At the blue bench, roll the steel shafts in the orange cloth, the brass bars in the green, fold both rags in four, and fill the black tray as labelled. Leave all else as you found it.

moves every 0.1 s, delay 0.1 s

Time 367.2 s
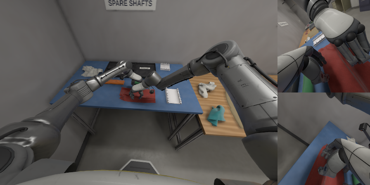C549 R495648366496600500400496507036t514525634i525577635m506577635r489578632e578544328 L497647395504600500400504508035t514475634i525424635m507423635r489423631e424589327 E505548

hold
R500501499 L500501499
R500502499 L500502499
R501504499 L500504499
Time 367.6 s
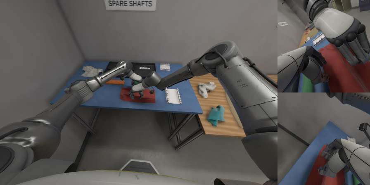C548 R495648366497600500400497507036t514525634i525577635m506577635r489578632e578545329 L498648395504600500400504508035t514475634i525424635m507423635r489423631e424590327 E505548

R501506499 L500505498
R500507498 L500506498
R500507498 L500507498
R500507499 L500507499
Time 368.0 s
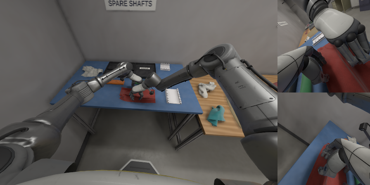C549 R495651366497600500400497507036t514525634i525577635m506577635r489578632e578547329 L497651395504600500400504507035t514475634i525424635m507423635r489423631e425591326 E505548

R501507499 L500506499
R501505499 L500504499
R501503499 L501503498
hold
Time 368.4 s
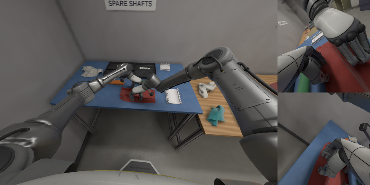C548 R495653367497600500400497507035t514525634i525577635m506577635r489578632e577549329 L497653395504600500400504507035t514475634i525424635m507423635r489423631e426592326 E505548

hold
Rt500500501
hold
Ri500498500m500498500r500497500 Lt500499500i500502500m500501500r500501500
Rt501503500i500495500m500495500r500494500 Lt501495500i500505500m500505500r500505500
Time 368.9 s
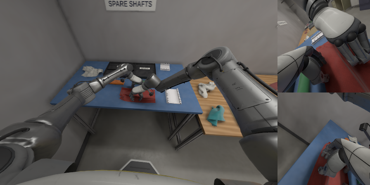C548 R495653367497600500400497507035t514525634i525577636m506576635r489577632e577549329 L497653396503600500400503508035t514475634i525424635m507423635r489423631e426592327 E505548

Rt501505500i500495500r500494500
Ri500494500m500495500r500494500 L500502498i500505500m500505500r500505500
Rt501505500i500494500m500495500r500494500 Lt501495500i500505500m500505500r500505500
Rt500501500i500494500m500495500r500494500 Lt501495500i500505500m500505500r500505500
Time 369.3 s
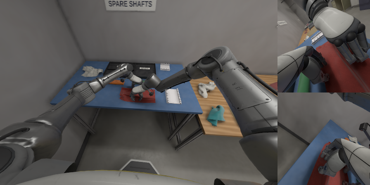C548 R495653367497600500400497507027t515527635i525570636m506570635r489569632e577549330 L497653396503600500400503507027t515473634i525430636m506429635r489429631e426591327 E505548

Ri500494500m500495500r500494499 Lt501494500i500505500m500505500r500505500
Ri500494500m500495500r500494499 Lt501493500i500505500m500505500r500505500
Ri500494500m500495500r500494500 Lt500498499i500505500m500505500r500505500
Ri500493500m500495500 Li500506500m500505500r500505500
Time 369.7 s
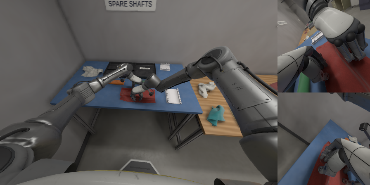C548 R495653367497600500400497507022t514526635i525563636m506564635r489562631e577549330 L497653396503600500400503507019t515471635i525436636m506435635r489435631e426591327 E505548

Ri500493500m500495500r500495500 Li500506500m500505500r500505500
Ri500492499m500495500r500494500 Li500506500m500505500r500505500
Ri500492498m500495500 Li500507500m500505500r500505500
Rm500495500r500495500 Li500507499m500505500r500505500
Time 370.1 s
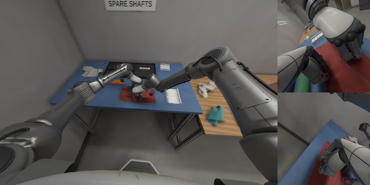C548 R495653367497600500400497507013t514526635i525554636m506557636r489555632e577549329 L497653396503600500400503507013t515472634i525443636m507442636r489442631e426592327 E505548

Rm500495500 Li500506499m500505500r500505500
Rt501511498i499498499m500498499 Lm500506500r500505500
Rt503527493i497490496m500495497 Lt501489498i499504498m500503498
Rt505541484i495483491m499491494 Lt503473493i497510496m499506496
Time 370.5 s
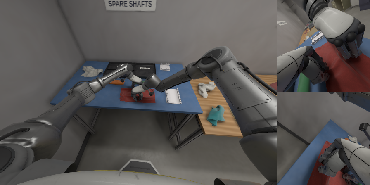C548 R495653367497600500400497507000t516534633i524549634m506552634r489552632e577549329 L497653395503600500400503508005t515470634i524452634m507447635r489448632e426592327 E505548

Rt505538483i494482491m499490495 Lt505461485i495516492m499510494
Rt504536483i494482490m499490495 Lt505460482i495517490m499510495
Rt504536483i494481489 Lt505461482m499509496
Rt505537482m499488494 Lt505461481m499509495
